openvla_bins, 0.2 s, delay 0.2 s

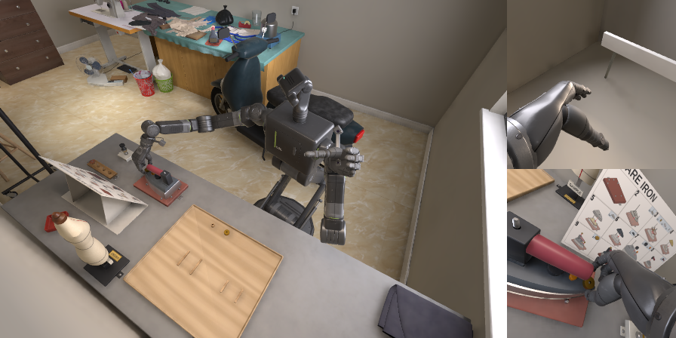R -557 1 1307, -1 67 75, -59 60 -54, 15, tips 8 26 125, 23 67 125, 6 45 70, -10 41 62, -21 40 56. L 183 -37 616, -79 -2 -62, -62 -2 79, 96, tips 15 12 123, 21 -106 124, 4 -106 125, -13 -107 122, -28 -104 102. Base. Camera 1088, 3 -67 -74

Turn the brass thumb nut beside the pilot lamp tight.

128 128 128 128 128 128 0 136 136 127 124 119 125 128 128 128 128 128 128 128 128 128 128 128 128 128 128 128 255 128 128 128 128 128 128 128 128 128 128 128 128 128 128 128 128 128 128
